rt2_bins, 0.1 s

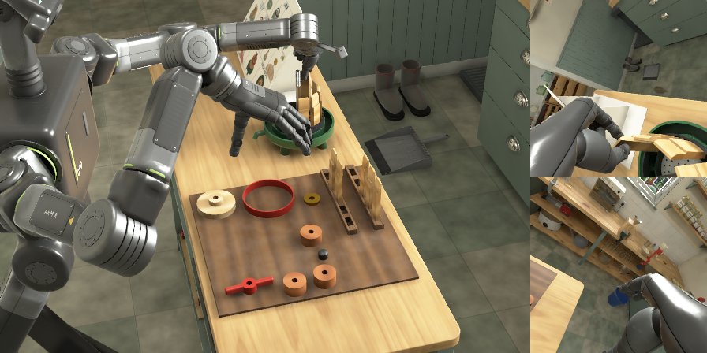R 457 -204 514, 7 -5 -100, 99 9 7, 96, tips 15 -12 123, 21 106 124, 4 106 125, -13 107 122, -28 104 102. L 515 584 173, -26 11 -96, -38 -92 -1, 0, tips 16 -38 124, 16 -56 126, 7 -45 62, -10 -43 56, -22 -42 51. Base. Camera 524 -1361 1357, -5 79 -62, 100 4 -4

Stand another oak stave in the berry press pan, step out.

0 128 128 128 128 128 128 0 128 128 128 128 128 128 128 128 128 128 128 128 128 128 128 128 128 126 128 128 128 255 128 128 128 128 128 128 128 128 128 128 128 128 128 128 128 128 128 128
